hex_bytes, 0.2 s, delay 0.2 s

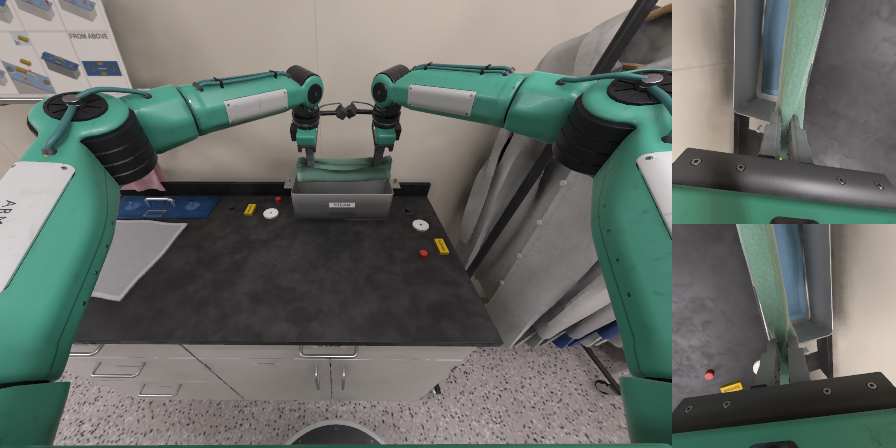R 125 303 639, 0 97 26, 0 -26 97, 10. L -76 305 636, -1 97 25, -1 25 -97, 8. Base. Head 0 41. Camera 538, 0 66 75, 100 0 0

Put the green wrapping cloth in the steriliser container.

7FE9218C478B7E97ECF3A8066DB8C48777F57E4F5E800800800800800
